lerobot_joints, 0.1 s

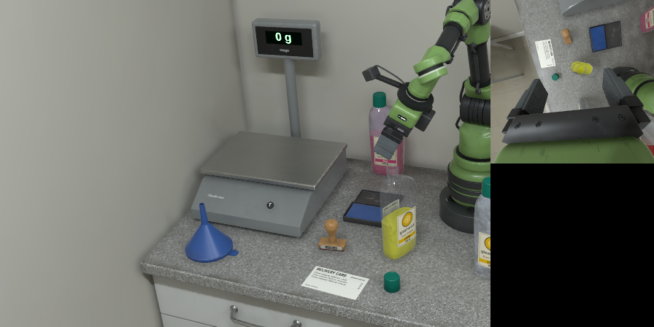R joints -35 10 103 -54 85 -112, 261 81 313, 24 -40 -89, -74 -66 10, 94. Camera 895 1285 1010, -23 -85 -47, -94 32 -12
{"j1.pos": -34.8, "j2.pos": 10.2, "j3.pos": 102.5, "j4.pos": -53.9, "j5.pos": 85.1, "j6.pos": -112.4, "grip.pos": 100}

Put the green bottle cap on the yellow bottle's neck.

{"j1.pos": -34.1, "j2.pos": 24.3, "j3.pos": 94.8, "j4.pos": -42.5, "j5.pos": 74.6, "j6.pos": -112.3, "grip.pos": 100}
